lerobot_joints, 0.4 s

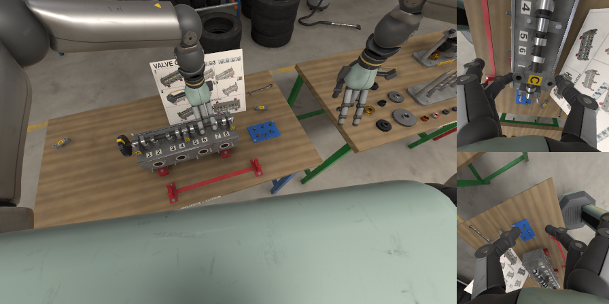R joints 122 65 -127 100 -80 12 -48, 492 -443 314, -1 0 -100, -99 17 1, 42, tips 0 -31 145, 23 102 129, 0 29 147, -23 102 129. L joints 100 11 -111 84 -72 12 -2, 553 36 250, -1 0 -100, 97 25 -1, 68, tips 0 47 145, 23 -83 142, 0 -38 146, -23 -86 142. Torso joints 857. Base. Camera 118 -10 783, 44 -6 -90, -13 -99 0
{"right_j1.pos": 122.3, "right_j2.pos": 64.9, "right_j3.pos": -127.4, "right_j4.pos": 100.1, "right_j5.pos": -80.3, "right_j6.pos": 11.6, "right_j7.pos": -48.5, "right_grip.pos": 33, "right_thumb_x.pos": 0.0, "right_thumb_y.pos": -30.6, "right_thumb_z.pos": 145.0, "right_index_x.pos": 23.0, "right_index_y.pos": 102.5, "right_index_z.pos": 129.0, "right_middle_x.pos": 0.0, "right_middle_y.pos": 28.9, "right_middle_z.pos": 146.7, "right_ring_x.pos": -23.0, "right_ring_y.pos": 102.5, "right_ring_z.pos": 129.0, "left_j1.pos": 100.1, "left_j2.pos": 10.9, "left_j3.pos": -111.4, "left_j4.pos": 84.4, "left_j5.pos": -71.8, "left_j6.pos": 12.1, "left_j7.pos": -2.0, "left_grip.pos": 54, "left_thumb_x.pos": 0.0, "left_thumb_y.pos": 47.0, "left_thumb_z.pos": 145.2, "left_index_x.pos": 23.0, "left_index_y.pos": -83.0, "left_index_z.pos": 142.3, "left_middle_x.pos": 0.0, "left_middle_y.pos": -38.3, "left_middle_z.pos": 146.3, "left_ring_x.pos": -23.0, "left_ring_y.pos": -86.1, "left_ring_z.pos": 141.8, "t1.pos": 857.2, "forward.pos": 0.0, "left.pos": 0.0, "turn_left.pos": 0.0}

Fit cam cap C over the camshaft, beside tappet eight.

{"right_j1.pos": 122.4, "right_j2.pos": 64.8, "right_j3.pos": -127.4, "right_j4.pos": 100.2, "right_j5.pos": -80.4, "right_j6.pos": 11.7, "right_j7.pos": -48.4, "right_grip.pos": 33, "right_thumb_x.pos": 0.0, "right_thumb_y.pos": -31.5, "right_thumb_z.pos": 144.9, "right_index_x.pos": 23.0, "right_index_y.pos": 102.3, "right_index_z.pos": 129.0, "right_middle_x.pos": 0.0, "right_middle_y.pos": 29.2, "right_middle_z.pos": 146.7, "right_ring_x.pos": -23.0, "right_ring_y.pos": 102.3, "right_ring_z.pos": 129.0, "left_j1.pos": 100.0, "left_j2.pos": -5.5, "left_j3.pos": -115.1, "left_j4.pos": 66.1, "left_j5.pos": -69.4, "left_j6.pos": 19.4, "left_j7.pos": 0.6, "left_grip.pos": 42, "left_thumb_x.pos": 0.0, "left_thumb_y.pos": 41.3, "left_thumb_z.pos": 145.2, "left_index_x.pos": 23.0, "left_index_y.pos": -82.9, "left_index_z.pos": 142.3, "left_middle_x.pos": 0.0, "left_middle_y.pos": -29.8, "left_middle_z.pos": 145.3, "left_ring_x.pos": -23.0, "left_ring_y.pos": -90.7, "left_ring_z.pos": 137.9, "t1.pos": 856.1, "forward.pos": -0.1, "left.pos": -0.2, "turn_left.pos": 0.0}
